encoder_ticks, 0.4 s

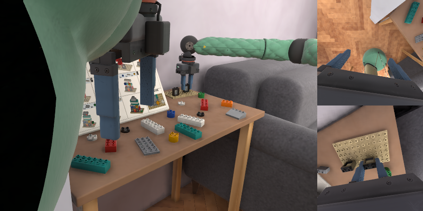R joints 83 51 -83 88 -95 91 -126, 869 -367 782, 0 0 -100, -29 -96 0, 31. L joints 79 93 -51 141 112 -106 76, 406 434 995, 0 0 -100, 41 -91 0, 110. Torso joints 478. Base. Camera 177 645 1113, 62 -71 -34, -75 -66 3
2992,2624,1104,3046,971,3083,609,31,2943,3104,1468,3651,3327,839,2907,110,478,0,0,2048

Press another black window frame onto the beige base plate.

2990,2626,1103,3052,968,3079,613,21,2943,3104,1468,3651,3327,839,2907,110,478,0,0,2048
